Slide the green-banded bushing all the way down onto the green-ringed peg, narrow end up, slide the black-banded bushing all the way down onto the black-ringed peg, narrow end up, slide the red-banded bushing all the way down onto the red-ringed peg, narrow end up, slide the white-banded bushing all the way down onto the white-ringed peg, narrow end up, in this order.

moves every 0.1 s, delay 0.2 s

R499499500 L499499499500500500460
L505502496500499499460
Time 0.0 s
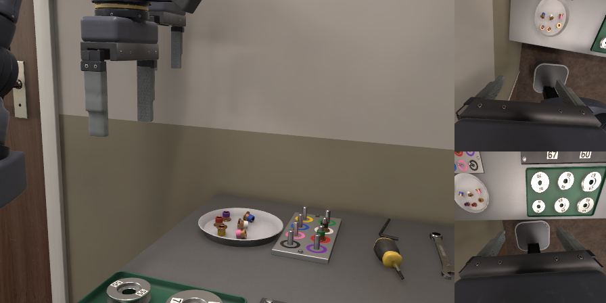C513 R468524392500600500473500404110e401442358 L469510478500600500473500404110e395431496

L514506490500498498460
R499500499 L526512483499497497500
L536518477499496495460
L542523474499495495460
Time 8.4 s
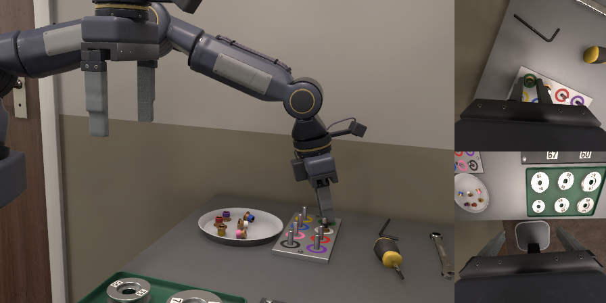C513 R468524392500600500473500404110e401442358 L550576453526597500501500400026e462491467

L499499500
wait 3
L498488500
L498477498
L495476488
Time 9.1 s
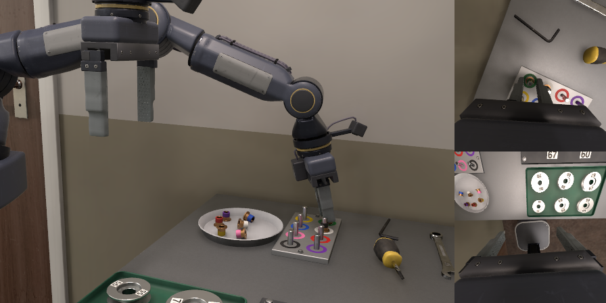C513 R468524392500600500473500404110e401442358 L550576453525597500501500400026e462490468

L490486477
L490497475
L492504480
L495505489
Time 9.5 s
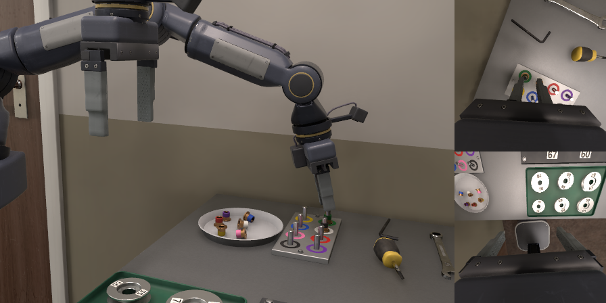C513 R468524392500600500473500404110e401442358 L547568447526597500501500400026e460484464

L497502496
hold
hold
L499504500500500499500
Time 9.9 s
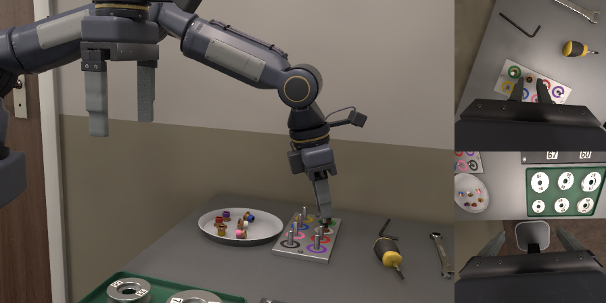C513 R468524392500600500473500404110e401442358 L546570443526597500501500400026e460484463

L498510500
L498513500
L499512500
L499507500
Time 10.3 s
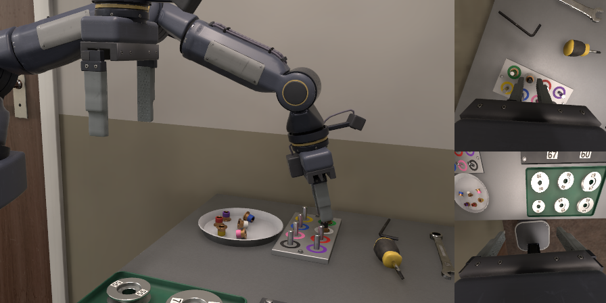C513 R468524392500600500473500404110e401442358 L546573443526597500501500400026e461486463

hold
hold
L499499500500500500474
L499499500
hold
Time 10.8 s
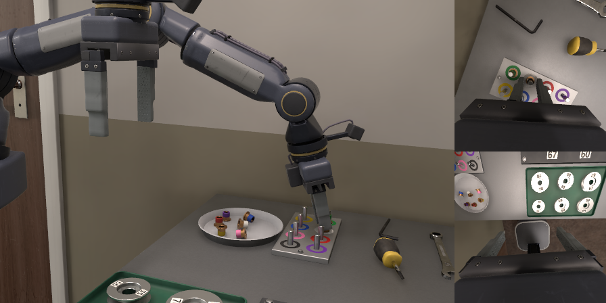C513 R468524392500600500473500404110e401442358 L546576443526596500501500400026e461487463

hold
hold
hold
hold
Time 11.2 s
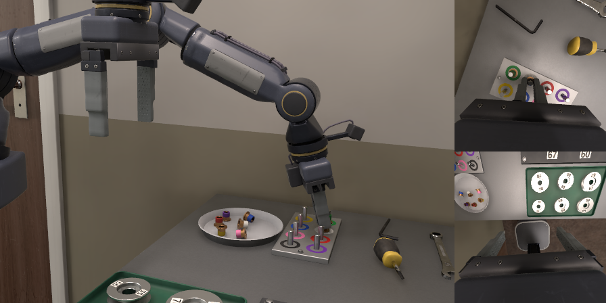C513 R468524392500600500473500404110e401442358 L546576444526597500501500400013e461487463

hold
L499491500
L499483500
L499478500
L497479498
L488484490
L477488480
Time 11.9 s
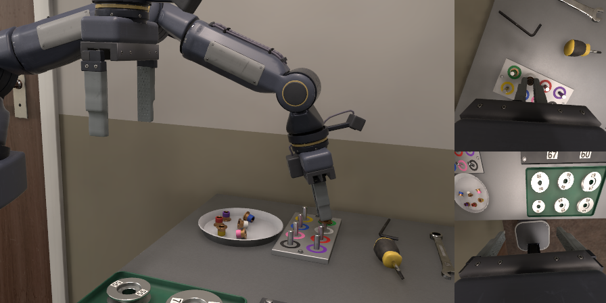C513 R468524392500600500473500404110e401442358 L546569444526597500501500400013e460483463

L467493471
L463499467e487477488
L468505471
L478508480
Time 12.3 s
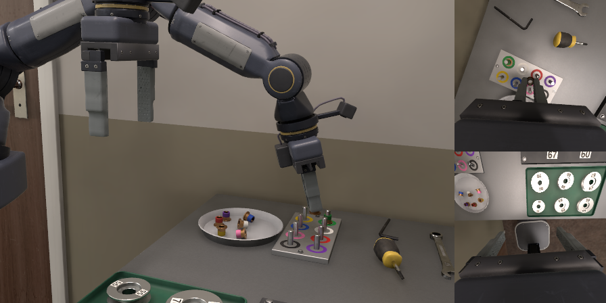C513 R468524392500600500473500404110e401442358 L536566435526596500501500400013e455472459

L488506490
hold
hold
hold
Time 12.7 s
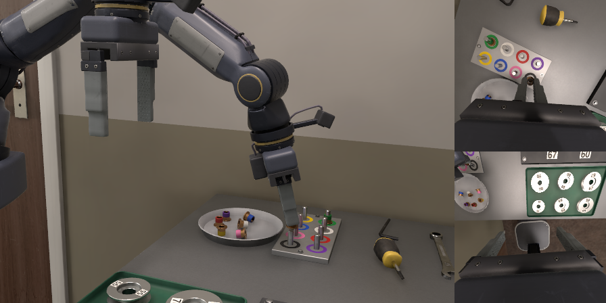C513 R468524392500600500473500404110e401442358 L529568427526597500501500400013e453470456

L499499500
L499500500
L499502500
L499504500
L499505500
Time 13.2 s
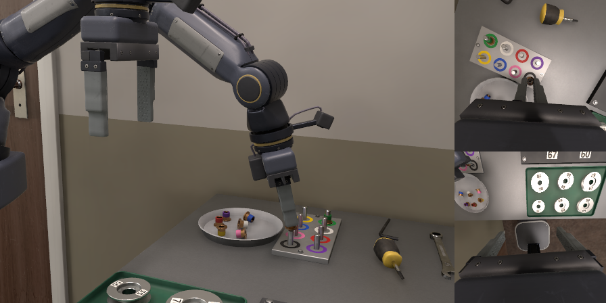C513 R468524392500600500473500404110e401442358 L529569427526597500501500400013e453470456

L499505500
L499505500
L499505500
L499505500
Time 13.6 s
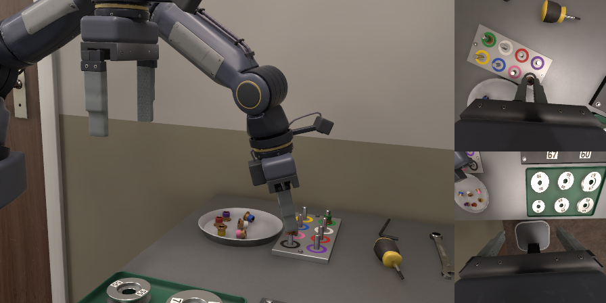C513 R468524392500600500473500404110e401442358 L529571427526597500501500400013e454471456

L499504500
L499504500
L499505500
L499505500
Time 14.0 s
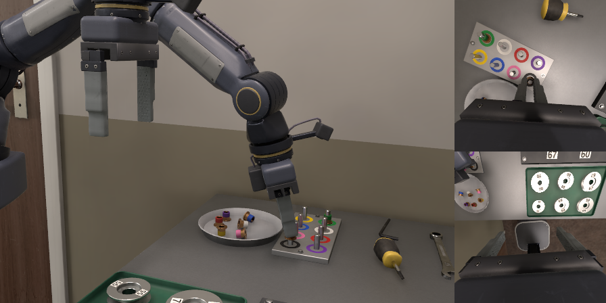C513 R468524392500600500473500404110e401442358 L529573427526597500501500400013e454473455

L499505500499501500500
L499504500
L499502500500500500500
hold
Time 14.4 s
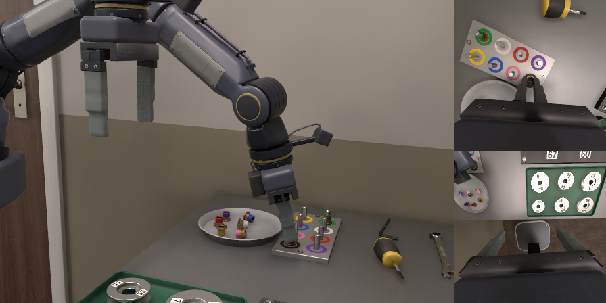C513 R468524392500600500473500404110e401442358 L529576427526597499500499400013e455474456

hold
L499500500500500500513
hold
hold
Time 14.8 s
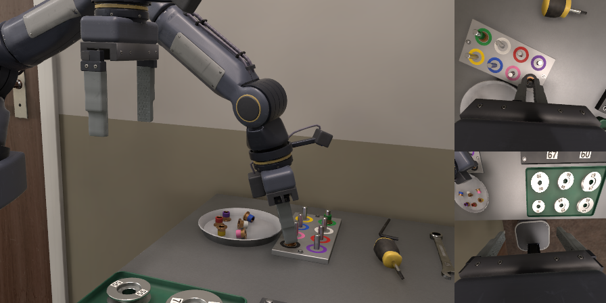C513 R468524392500600500473500404110e401442358 L529576427526597500501500400013e455474455

hold
hold
hold
L499487500
L496477501500499500500
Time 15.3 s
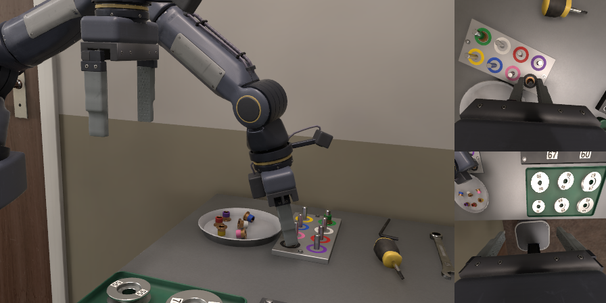C513 R468524392500600500473500404110e401442358 L529576427526597500501500400026e455474455

L484477510500495500500
L471486521500491500500
L460493529500487500500
L455498532500485500500
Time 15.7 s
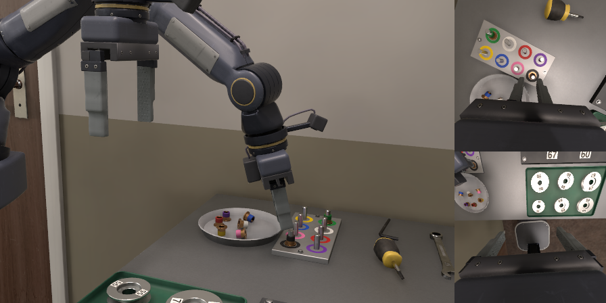C513 R468524392500600500473500404110e401442358 L523569431526597501507500400026e450465457

L453502533500485500500
L455505532500486500500
L464510526500488501500
L475512518501492501500
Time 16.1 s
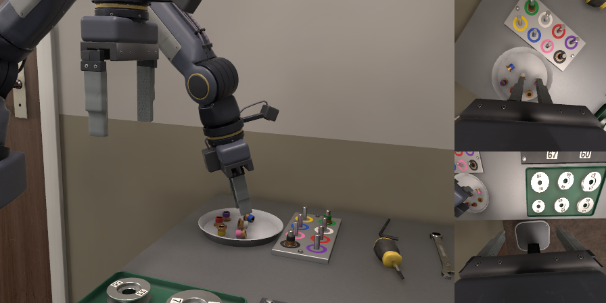C513 R468524392500600500473500404110e401442358 L505569445526596506527499404026e441453459

L487508509501496500500
hold
L498500500
hold
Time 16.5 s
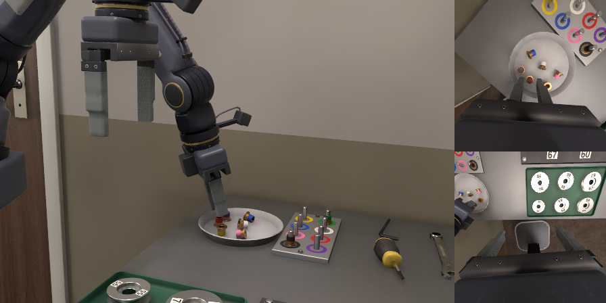C513 R468524392500600500473500404110e401442358 L498573450525596509535500406026e440452457

L499500500
L500503500
L500507500500500501500
L499510500
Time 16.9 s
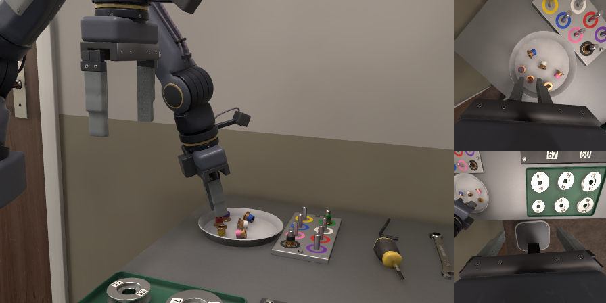C513 R468524392500600500473500404110e401442358 L498573450525596509535500406026e440452457

L499510500
hold
L499501500
hold
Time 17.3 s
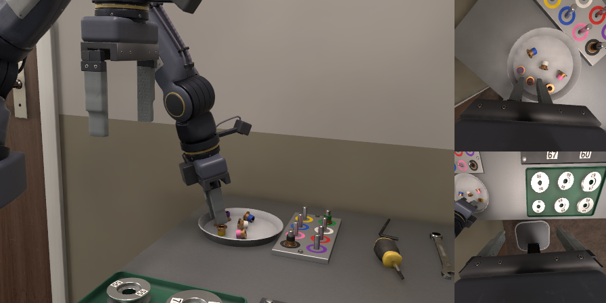C513 R468524392500600500473500404110e401442358 L498577450524597509535500406026e442455456

L499499500500500500474
hold
hold
hold
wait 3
